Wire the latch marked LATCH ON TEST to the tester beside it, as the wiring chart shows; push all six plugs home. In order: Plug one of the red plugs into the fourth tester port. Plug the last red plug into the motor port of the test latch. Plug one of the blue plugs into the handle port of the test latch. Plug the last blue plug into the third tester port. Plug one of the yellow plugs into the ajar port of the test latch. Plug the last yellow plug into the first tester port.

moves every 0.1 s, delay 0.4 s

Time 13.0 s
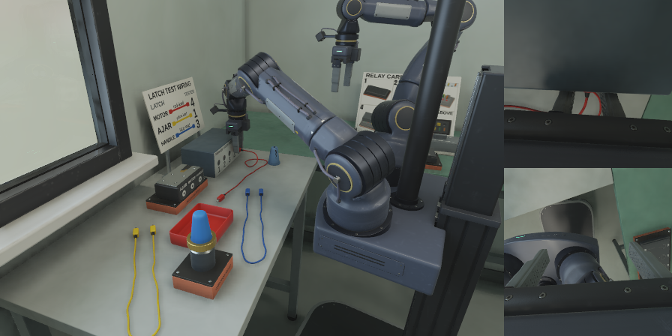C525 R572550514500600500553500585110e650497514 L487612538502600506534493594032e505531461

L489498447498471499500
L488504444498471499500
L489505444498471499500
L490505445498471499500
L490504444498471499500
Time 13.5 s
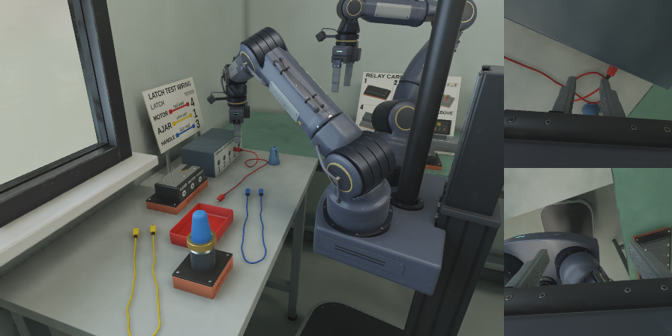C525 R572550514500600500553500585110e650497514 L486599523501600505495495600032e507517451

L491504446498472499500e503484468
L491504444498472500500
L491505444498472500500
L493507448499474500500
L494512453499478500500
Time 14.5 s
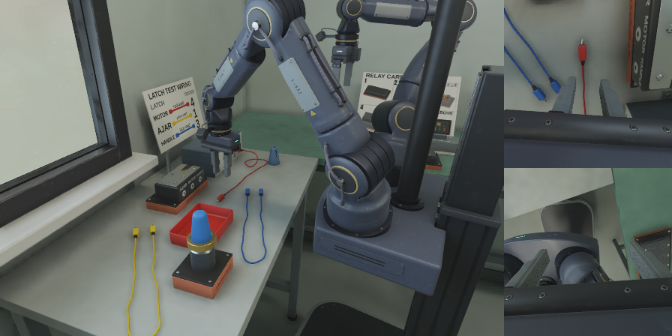C525 R572550513500600500553500585110e650497514 L477606467500600501414500550032e511497418

hold
hold
L502509499
L502520499
L501527499
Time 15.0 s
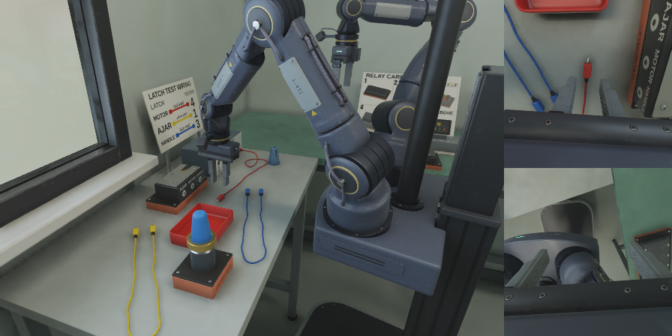C525 R572550513500600500553500585110e650497514 L476609463500600500411500545032e510497417

L501527500
L502521499
L502512499
L501505499
hold
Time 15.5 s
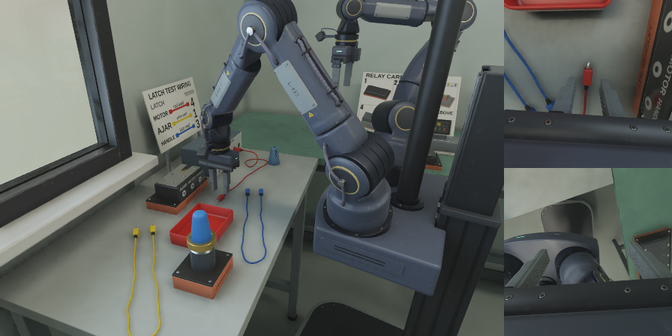C525 R572550513500600500553500585110e649497514 L476618463500600500411500545032e507500420

hold
hold
L501499500500499500468
hold
hold
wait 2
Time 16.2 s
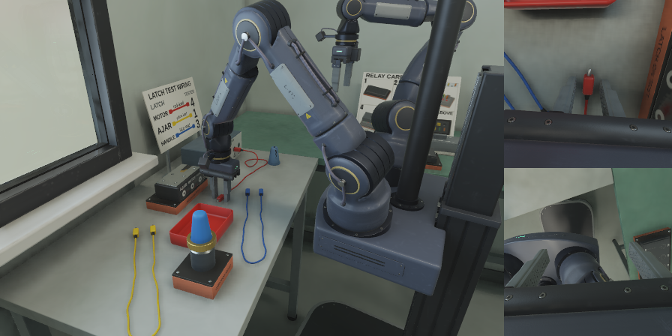C525 R572550513500600500553500585110e650497514 L476623463500600500411500545032e505503423

hold
L500494499501502500500
L500485499501505500500
L500475499500513500500e505492482
L499470499500525500500
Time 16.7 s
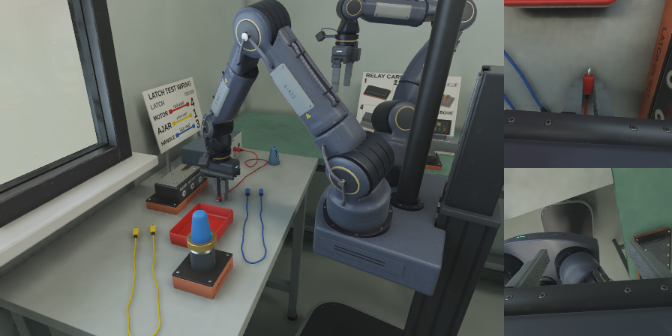C525 R572550513500600500553500585110e650497514 L476623463500600500410500544013e505503424

L497469498500533500500
L494471497500537500500
L490476496500538500500
L487482494500538500500
L484491494500539501500
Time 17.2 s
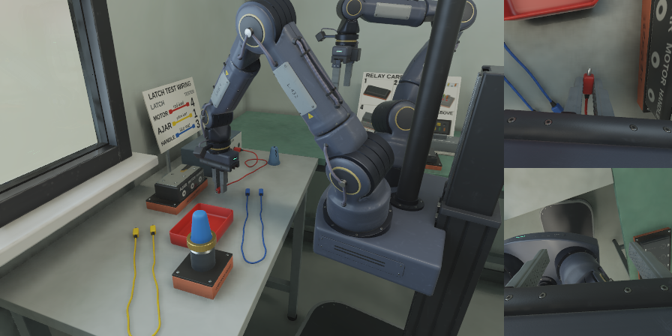C525 R572550513500600500553500585110e650497514 L476614463500600500421500561013e507500417

L483501495500538501500
L484511496500536500500
L487519498500532500500
L491521500500527500500
L495517501500519501500
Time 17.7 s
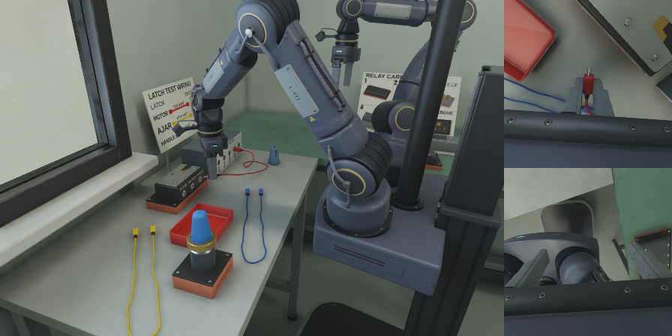C525 R572550513500600500553500585110e649497514 L470603461500600500478500597013e506499408

L498510500500511501500
hold
L501500499
hold
hold
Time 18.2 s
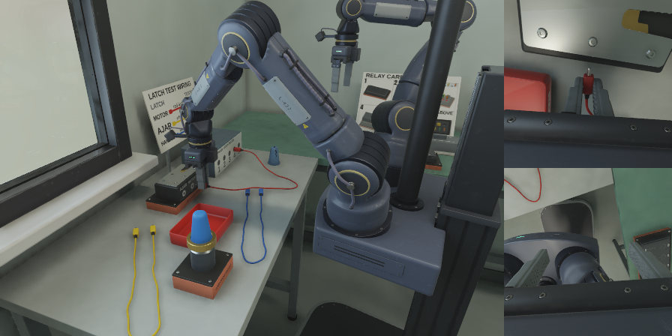C525 R571550513500600500553500585110e650497514 L464612460500600500530500595013e499506409

L497500501
L494500503500501500500
L493500503
L494500502
L495500501
L494500502
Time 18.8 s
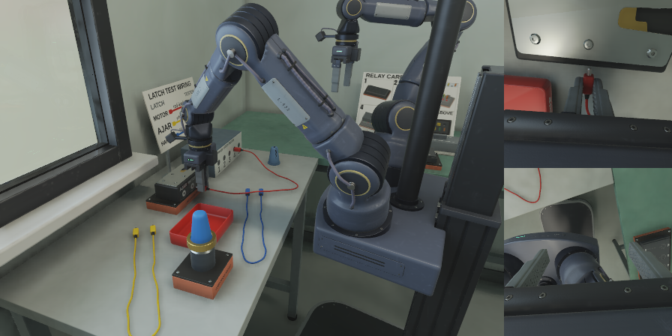C525 R572550513500600500553500585110e650497514 L463613460500600500533500594013e498506409

L492500502
L491500503
L489501503
L489501504
L490501503
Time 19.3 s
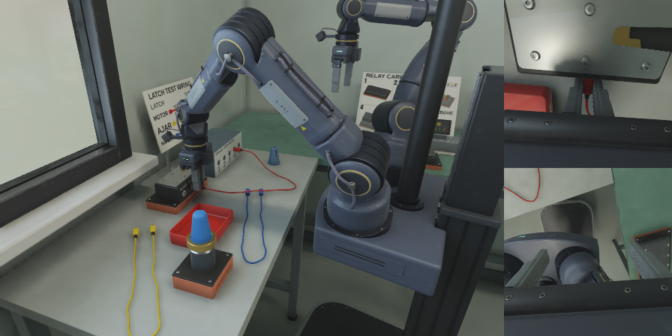C525 R572550513500600500553500585110e649497514 L460613462500600500534500594013e496508410

hold
hold
L496501501
L501501499
L502501499
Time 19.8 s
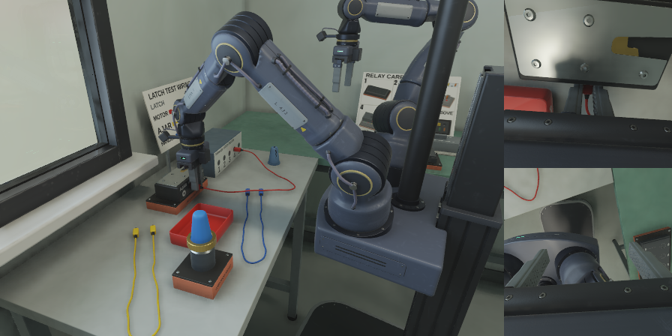C525 R572550513500600500553500585110e650497514 L459613462502600499534500594013e495510411

hold
L502500499
hold
L502500499500500500519
hold
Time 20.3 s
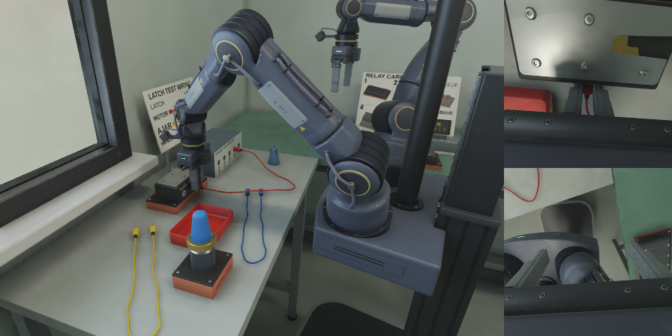C525 R571550513500600500553500585110e649497514 L459613462500600500534500594013e496508411

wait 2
L501498499
L503488499500503500500e502497492
L506476499501507500500e507492488
L514468500501519500500
L525467503500532500500
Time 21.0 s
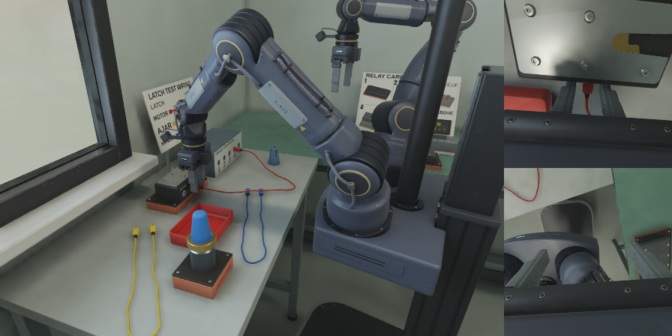C525 R572550513500600500553500585110e650497514 L459613462500600500534500594032e496508411

L535479507499539500500
L543493510500541500500
L548504513500542500500
L548509514500542500500
L545513513500539500500
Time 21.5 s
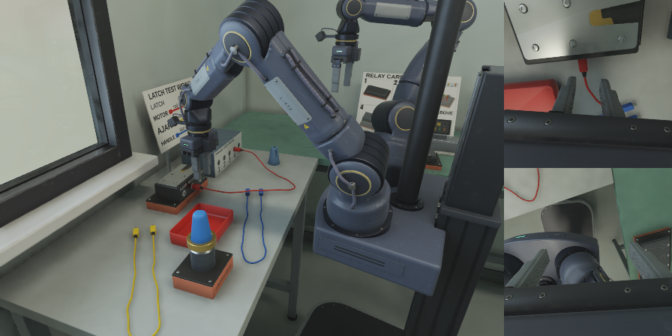C525 R572550513500600500553500585110e650497514 L465602462500600501558500581032e501503405

L539516511500533500500
L529516507500523499500
L517514504500513499500
L506508500500505500500
hold
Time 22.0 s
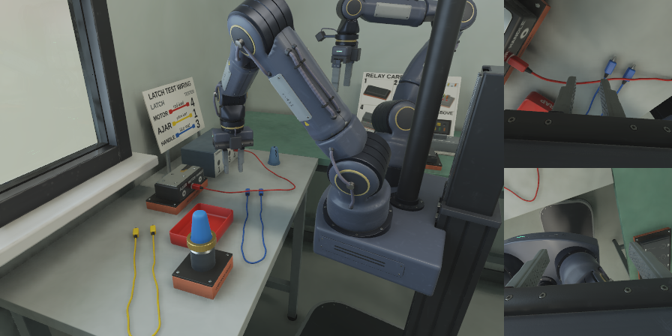C525 R572550513500600500553500585110e649497514 L488603469500600500598500521032e503501406

hold
hold
L501509499
L501519499e490510507
L501526499500499500500
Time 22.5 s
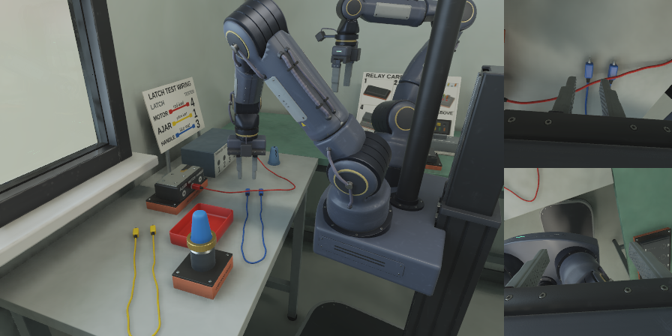C525 R572550513500600500553500585110e649497514 L496609471500600500600500497032e502503410

L501525499
L502520499
L501512499
L501506499
hold
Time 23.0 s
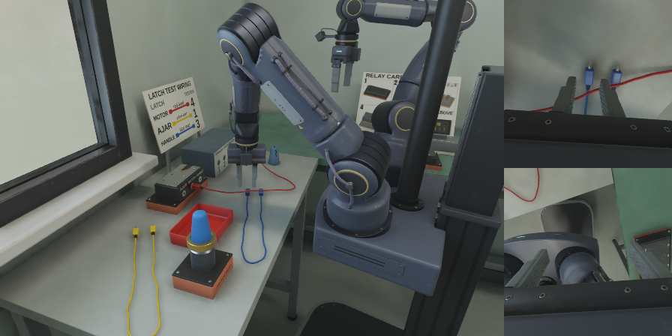C525 R572550513500600500553500585110e649497514 L496618471500600500600500498032e498506412

L501500499500499500500
hold
hold
hold
L501500500501500500468
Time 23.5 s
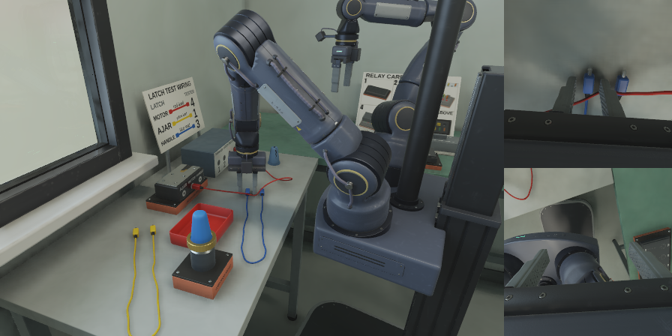C525 R572550513500600500553500585110e650497514 L496622471500600500600500498032e496509415

hold
hold
hold
hold
hold
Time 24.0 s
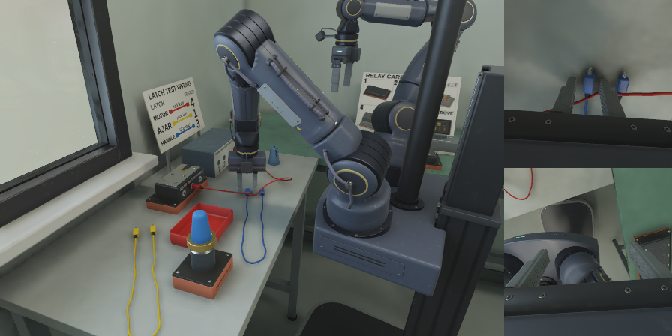C525 R572550513500600500553500585110e650497514 L496622471500600500600500499030e496509415

L500497499
L500487499500497500500
L499475499500492500500
L493464499500480500500
L484461499500468500500
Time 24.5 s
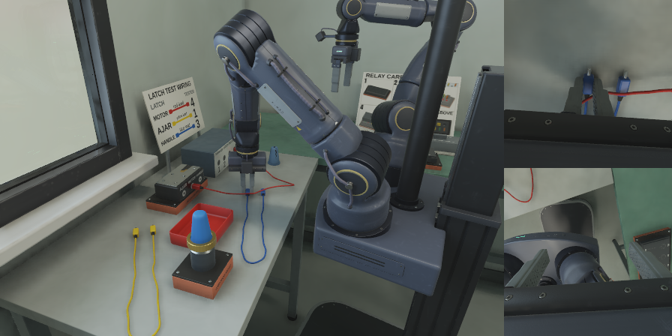C525 R572550513500600500553500585110e650497514 L496622471500600501600500499013e496509415

L474468499500462500500
L465477499500459500500
L459489499499458500500
L457499499500459500500
L462512500500462500500e486512511
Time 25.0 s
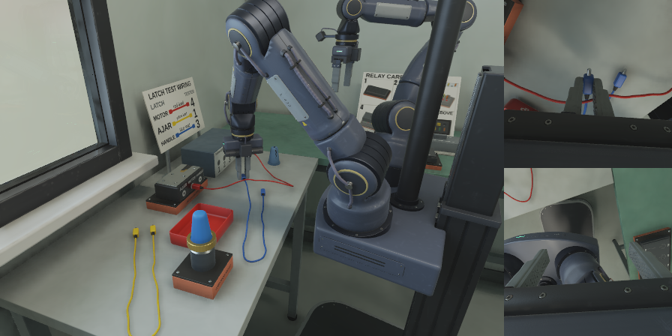C525 R572550513500600500553500585110e650497514 L492607471500600501595500533013e502502409

L471521501500468500500
L482523501500477501500
L492517501500488501500
L498508500500495501500
hold
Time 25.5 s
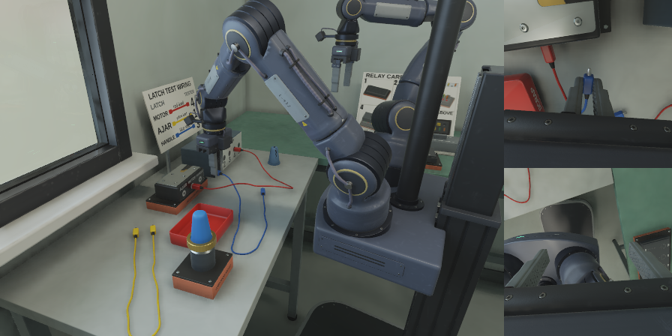C525 R572550513500600500553500585110e649497514 L471607471501600500549500587013e501504411

hold
L498499501500501499500
L495500503500501498500
L494500503
L494500503
